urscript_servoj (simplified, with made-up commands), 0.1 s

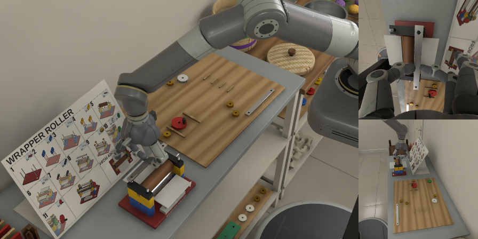R joints -45 54 -13 79 0 63 18, 554 396 149, -10 0 -100, 98 -15 -9, 8, tips 0 -19 159, 30 95 176, 0 13 158, -30 95 176. Torso joints 912. Base. Camera -48 1265 1397, 34 -61 -71, -88 -47 -2
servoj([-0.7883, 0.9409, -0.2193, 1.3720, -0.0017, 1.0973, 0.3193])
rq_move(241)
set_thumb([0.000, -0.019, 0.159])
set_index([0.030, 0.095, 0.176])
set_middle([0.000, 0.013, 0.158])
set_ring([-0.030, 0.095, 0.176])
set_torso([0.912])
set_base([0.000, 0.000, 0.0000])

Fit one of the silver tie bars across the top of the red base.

servoj([-0.7861, 0.9501, -0.2166, 1.3709, 0.0044, 1.0845, 0.3211])
rq_move(255)
set_thumb([0.000, -0.006, 0.151])
set_middle([0.000, -0.004, 0.149])
set_ring([-0.030, 0.095, 0.177])
set_base([0.000, 0.000, -0.0001])
